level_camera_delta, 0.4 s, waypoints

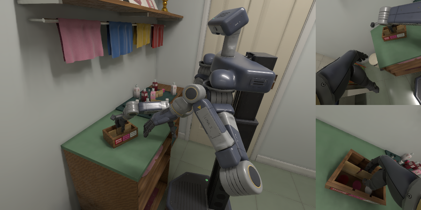R -219 607 845, -6 100 5, -64 -8 77, 25, tips 15 27 124, 24 67 125, 6 67 125, -10 40 62, -21 39 56. L 29 414 548, 0 100 0, 98 0 -19, 96, tips 15 12 123, 21 -106 124, 4 -106 125, -13 -107 122, -28 -104 102. Base. Camera 678, 2 45 89, 100 -4 0

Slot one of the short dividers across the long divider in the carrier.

R506460514499493500499t500499500i500500500m500500500r500500503l500500502 L500500500 B500500500
